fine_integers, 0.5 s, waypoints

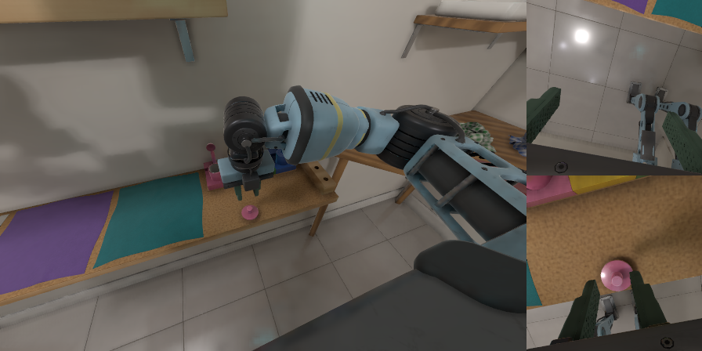R 506 -88 83, 11 1 -99, -2 -100 -1, 34. L 353 352 240, 0 0 -100, 0 -100 0, 110. Base. Head -20 46. Camera 225 -28 441, 65 -24 -72, -35 -94 0
50591,-8809,8306,-31285,387,-1768,3367,35341,35171,23957,31413,13,2,11000,0,0,0,-3525,8003

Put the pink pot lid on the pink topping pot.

49493,-8773,4850,-31318,392,-1857,3367,35351,35177,23955,31422,12,4,11000,-2,14,3,-3522,8001
